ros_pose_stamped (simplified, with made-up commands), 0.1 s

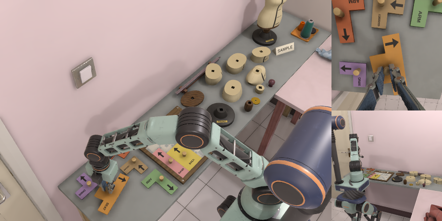R 510 292 66, 0 0 -100, -94 -33 0, 16. Base. Camera -40 602 1284, 40 -48 -78, -76 -65 0
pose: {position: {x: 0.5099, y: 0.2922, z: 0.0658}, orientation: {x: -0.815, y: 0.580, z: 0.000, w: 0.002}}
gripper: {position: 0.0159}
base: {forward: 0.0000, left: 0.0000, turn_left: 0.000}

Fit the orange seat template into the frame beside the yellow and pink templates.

pose: {position: {x: 0.5084, y: 0.2574, z: 0.0881}, orientation: {x: -0.890, y: 0.456, z: 0.001, w: 0.000}}
gripper: {position: 0.0000}
base: {forward: 0.0000, left: -0.0001, turn_left: 0.000}
